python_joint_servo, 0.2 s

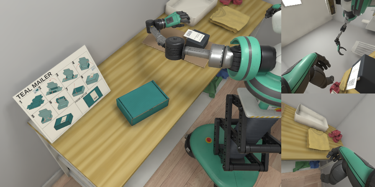R joints 120 55 -113 111 74 -49 45, 552 -148 176, 3 3 -100, 94 33 4, 56, tips 15 11 124, 21 82 125, 4 82 125, -13 83 122, -28 85 109. L joints 70 70 -81 56 7 93 47, 511 382 171, 45 -76 -47, 18 59 -79, 29, tips 15 -25 124, 21 -69 125, 4 -69 125, -12 -70 122, -27 -72 110. Torso joints 232. Base. Camera -730 653 1149, 59 0 -81, 1 -100 1
right.servo_j([2.102, 0.952, -1.980, 1.929, 1.297, -0.859, 0.789])
right.gripper.move(0.056)
right.move_thumb(0.015, 0.011, 0.124)
right.move_index(0.021, 0.082, 0.125)
right.move_middle(0.004, 0.082, 0.125)
right.move_ring(-0.013, 0.083, 0.122)
right.move_little(-0.028, 0.085, 0.109)
left.servo_j([1.226, 1.220, -1.410, 0.970, 0.121, 1.618, 0.822])
left.gripper.move(0.029)
left.move_thumb(0.015, -0.025, 0.124)
left.move_index(0.021, -0.069, 0.125)
left.move_middle(0.004, -0.069, 0.125)
left.move_ring(-0.012, -0.070, 0.122)
left.move_little(-0.027, -0.072, 0.110)
torso.move(0.232)
base.move(0.000, 0.000, 0.000)

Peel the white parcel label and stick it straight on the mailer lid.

right.move_middle(0.004, 0.083, 0.125)
left.servo_j([1.183, 1.158, -1.414, 0.884, 0.124, 1.652, 0.775])
left.gripper.move(0.030)
left.move_thumb(0.015, -0.024, 0.124)
left.move_middle(0.004, -0.069, 0.126)
left.move_ring(-0.012, -0.071, 0.122)
